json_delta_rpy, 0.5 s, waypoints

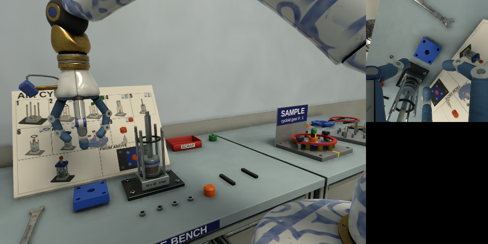R 523 304 1008, 1 0 -100, 100 -9 1, 65, tips 0 -43 145, 34 19 141, -34 19 141. Base. Camera 25 334 1126, 85 -49 -20, -51 -86 -4

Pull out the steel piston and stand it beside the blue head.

{"arm": {"position": {"x": -3.4, "y": -81.9, "z": 71.5}, "rotation": {"roll": -0.1, "pitch": 0.5, "yaw": 0.0}, "grip": 0.26, "thumb": {"thumb_x": 0.0, "thumb_y": 15.5, "thumb_z": -12.8}, "index": {"index_x": -12.1, "index_y": -6.9, "index_z": -9.0}, "middle": {"middle_x": 12.1, "middle_y": -7.4, "middle_z": -9.0}}, "base": {"forward": -0.1, "left": 0.0, "turn_left": 0.0}}
